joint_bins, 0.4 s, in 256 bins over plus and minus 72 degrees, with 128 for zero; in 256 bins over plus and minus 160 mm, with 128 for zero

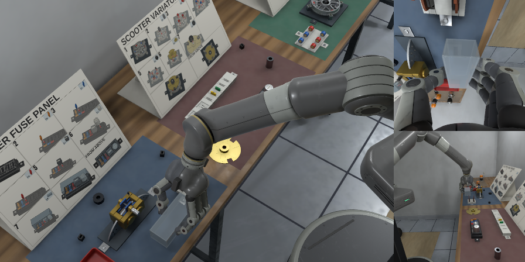R joints -77 47 -25 89 48 53 160, 328 646 76, -18 42 -89, -92 -40 0, 49, tips 0 -37 175, 30 35 178, 0 35 178, -30 36 178. Torso joints 771. Camera -200 908 1253, 50 -31 -81, -52 -85 0

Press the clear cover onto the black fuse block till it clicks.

132 111 123 139 116 138 123 58 128 128 128 128 128 128 128 128 128 128 128 128 128
